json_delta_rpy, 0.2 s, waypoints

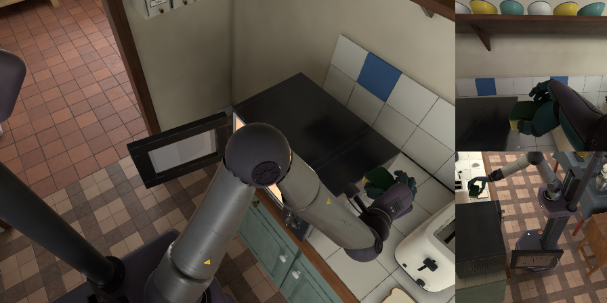R 646 -61 333, 57 54 -62, 82 -34 46, 59, tips 20 11 125, 21 87 126, 4 83 125, -13 84 122, -28 90 109. Camera 85 -180 1042, 32 50 -81, 83 -56 -2

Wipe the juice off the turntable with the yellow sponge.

{"arm": {"position": {"x": -31.1, "y": 60.9, "z": 16.3}, "rotation": {"roll": 1.7, "pitch": -3.5, "yaw": -7.6}, "grip": 0.57, "thumb": {"thumb_x": -0.8, "thumb_y": 3.2, "thumb_z": -0.1}, "index": {"index_x": 0.0, "index_y": -0.2, "index_z": 0.0}, "middle": {"middle_x": 0.1, "middle_y": -1.0, "middle_z": -0.2}, "ring": {"ring_x": 0.2, "ring_y": -1.7, "ring_z": -0.1}, "little": {"little_x": -0.5, "little_y": 1.9, "little_z": -0.7}}}
